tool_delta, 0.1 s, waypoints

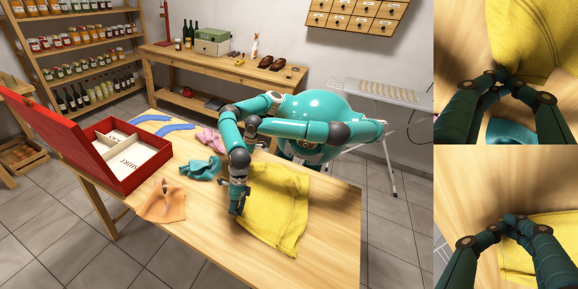R 106 677 434, 4 98 -21, 49 17 85, 0, tips 0 -4 144, 12 4 147, -12 5 146. L 170 685 713, -1 100 6, -1 6 -100, 0, tips 0 6 145, 12 -4 147, -12 3 144. Base. Camera 714, 3 63 78, 100 -5 0

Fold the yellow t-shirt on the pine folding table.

R497499495501503500501t500524485i500477487m500481490 L504499486501500500501t500475484i500522488m500514491 B500500500
